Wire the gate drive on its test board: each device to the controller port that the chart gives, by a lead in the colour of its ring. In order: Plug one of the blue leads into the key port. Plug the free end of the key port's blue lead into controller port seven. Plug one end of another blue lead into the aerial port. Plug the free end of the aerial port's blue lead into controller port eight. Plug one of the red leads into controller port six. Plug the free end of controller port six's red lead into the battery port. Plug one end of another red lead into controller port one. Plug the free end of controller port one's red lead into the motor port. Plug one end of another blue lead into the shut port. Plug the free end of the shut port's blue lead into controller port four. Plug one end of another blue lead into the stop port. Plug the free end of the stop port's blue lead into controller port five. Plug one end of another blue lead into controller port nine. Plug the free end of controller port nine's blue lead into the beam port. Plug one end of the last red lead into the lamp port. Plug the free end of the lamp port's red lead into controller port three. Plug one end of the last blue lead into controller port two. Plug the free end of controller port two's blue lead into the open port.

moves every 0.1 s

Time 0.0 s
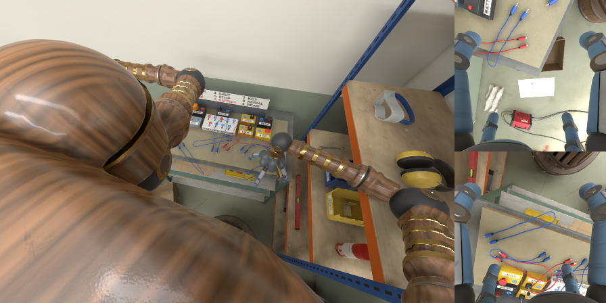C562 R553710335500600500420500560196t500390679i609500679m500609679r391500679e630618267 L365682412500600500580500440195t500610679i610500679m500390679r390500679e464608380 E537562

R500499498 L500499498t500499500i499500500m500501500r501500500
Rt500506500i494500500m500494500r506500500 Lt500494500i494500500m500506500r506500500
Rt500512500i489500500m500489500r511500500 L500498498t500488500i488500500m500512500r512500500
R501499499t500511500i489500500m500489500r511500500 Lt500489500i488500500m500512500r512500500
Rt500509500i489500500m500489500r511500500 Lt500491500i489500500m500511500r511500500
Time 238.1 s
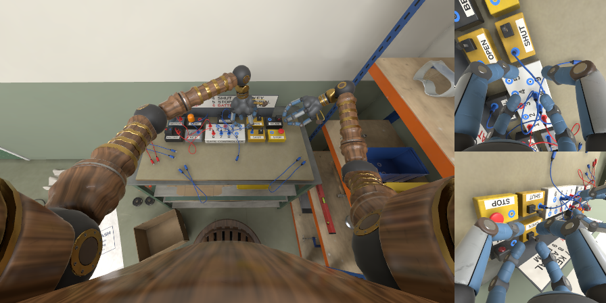C560 R585681406431572501447449568034t500473679i527500679m500527679r473500679e617640301 L521682402517598492539486409058t500539679i539500679m500461679r461500679e427613343 E500560

R460501477507492493500 L446496483496525482500e443519479
R451501473509489491500 L443495482498526480500e444519474
R446501470511486489500 L439495483500527478500e448521468
R441501468511482486500 L436495482502527476500e453521465
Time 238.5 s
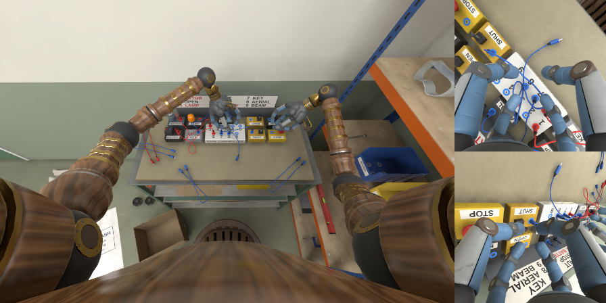C560 R566682395442581501431449551034t500473679i527500679m500527679r473500679e611650292 L498680395539590480496480402058t500539679i539500679m500461679r461500679e401623331 E500560

R439501467511479484500 L433495481503525475500e458520463
R438501467511477484500 L434496480504522477500e465517465
R437502466511476484500 L438496481504518480500e472513469
R437502466509476483500e494494518 L451496485503513486500
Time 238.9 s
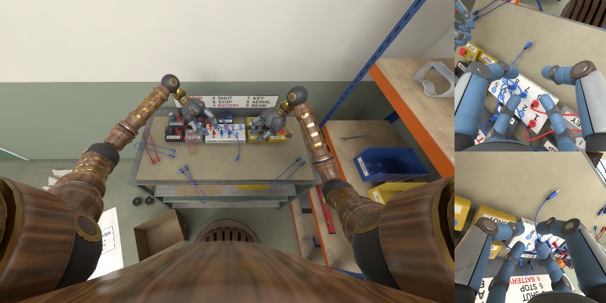C560 R540683381463593501408464516034t500473679i527500679m500527679r473500679e604655290 L472677387559575470460495408058t500539679i539500679m500461679r461500679e384631314 E500560

R438502466507475483500e501482532 L468497489502508492500
R442508468505476484500e503472542 L484499494501504496500
R444518469503478486500e491474543
R454531475502480488500e488476540
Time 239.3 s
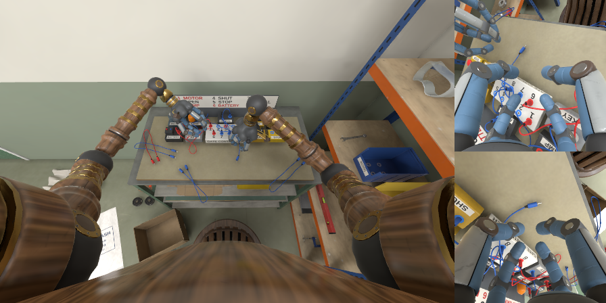C560 R515688367488599501403488480034t500473679i527500679m500527679r473500679e603646306 L463677384563571467453501412058t500539679i539500679m500461679r461500679e381633310 E500560

R469545483501483490500e487483530
R485543491500488493500e488493516
R495530496500493497500
R500516499500497499500
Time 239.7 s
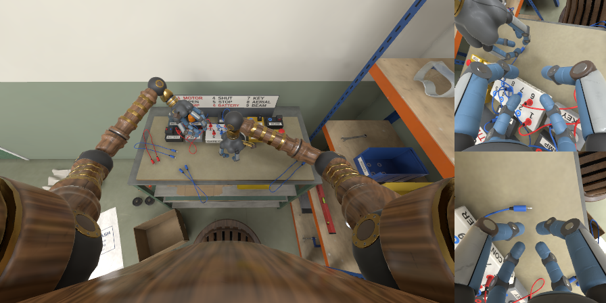C560 R506705362500600500408500461034t500473679i527500679m500527679r473500679e599642314 L463677384563571467453500412058t500539679i539500679m500461679r461500679e381633310 E500560

hold
L501499498
hold
R501499499
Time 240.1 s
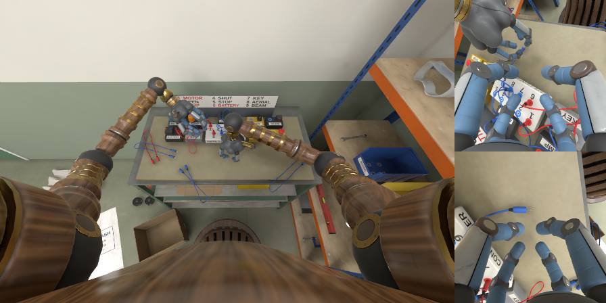C560 R506706362500600500408500460034t500473679i527500679m500527679r473500679e598642314 L463676384563571467453500412058t500539679i539500679m500461679r461500679e381633310 E500560

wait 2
R502499499 L502499499
hold
L502499499
hold
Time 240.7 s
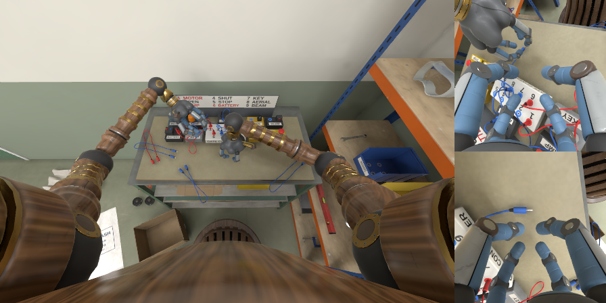C560 R506706362500600500408500460034t500473679i527500679m500527679r473500679e598642314 L463676384563571467453500412058t500539679i539500679m500461679r461500679e381633310 E500560

hold
R504503497
R508507496
R514515493
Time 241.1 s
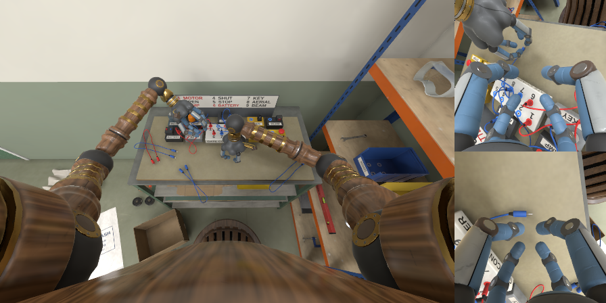C560 R508708361500600500408500460034t500473679i527500679m500527679r473500679e600643312 L463676384563571467453500412058t500539679i539500679m500461679r461500679e381633310 E500560

R517523492
R514527493500501500500
R509526496
R504519498
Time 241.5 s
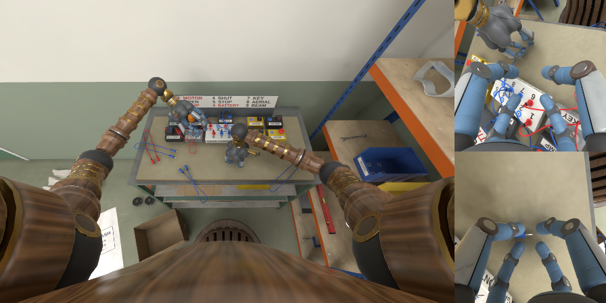C560 R513720359500600500408500461034t500473679i527500679m500527679r473500679e602646306 L463676384563571467453500412058t500539679i539500679m500461679r461500679e381633310 E500560

R501510499
hold
hold
hold
R501500499t500505500i494501500m500494500r506500500
